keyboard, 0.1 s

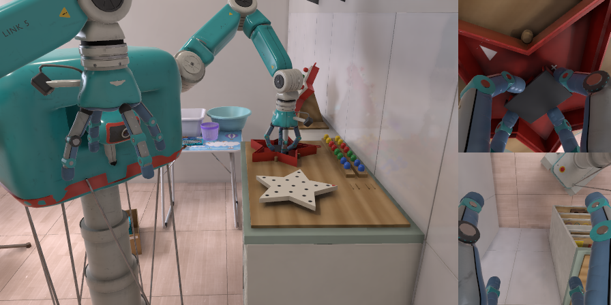R -162 189 488, 0 100 0, 69 0 72, 126, tips 0 -73 123, 72 0 123, 0 72 123, -72 0 123. L 162 404 1099, -5 100 1, -2 1 -100, 58, tips 0 36 123, 23 0 120, 0 -36 123, -30 0 122. Base. Camera 436, -1 36 93, 100 2 0

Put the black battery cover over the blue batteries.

L> r1 x1 thumb 0 7 1 index 2 0 1 middle -1 -8 2 ring -4 0 1
